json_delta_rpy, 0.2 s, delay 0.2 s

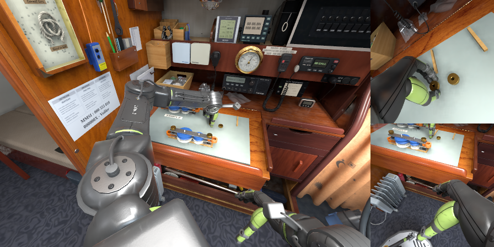R 282 141 63, -42 30 -86, 73 67 -12, 96, tips 15 -12 123, 21 106 124, 4 106 125, -13 107 122, -28 104 102. L 512 548 25, 0 0 -100, -62 -78 0, 18, tips 15 -29 124, 24 -61 125, 7 -63 125, -9 -40 61, -21 -40 55. Base. Head 59 38. Camera 65 78 527, 40 67 -62, 86 -51 0

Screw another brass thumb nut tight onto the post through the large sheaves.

{"left": {"position": {"x": -11.8, "y": -0.9, "z": 26.3}, "rotation": {"roll": 0.0, "pitch": 0.1, "yaw": 2.5}, "grip": 0.04, "ring": {"ring_x": -0.9, "ring_y": -1.0, "ring_z": -1.4}, "little": {"little_x": -0.5, "little_y": 0.4, "little_z": -1.3}}}
